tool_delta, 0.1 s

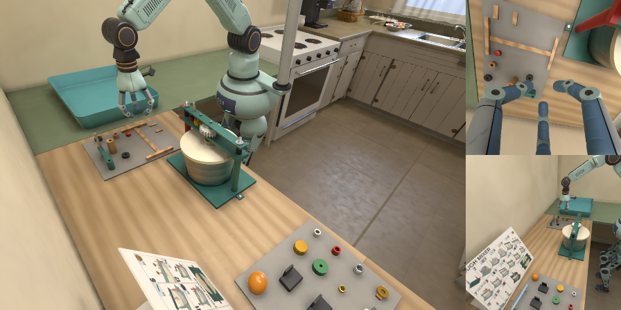R -306 444 738, 1 100 1, 45 0 -89, 39, tips 0 -27 146, 23 13 146, -24 14 147. Base. Camera 661, 5 64 76, 100 -7 0

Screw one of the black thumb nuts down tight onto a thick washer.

R459490543500499493500t500500500i500500500m500500499 B500500500
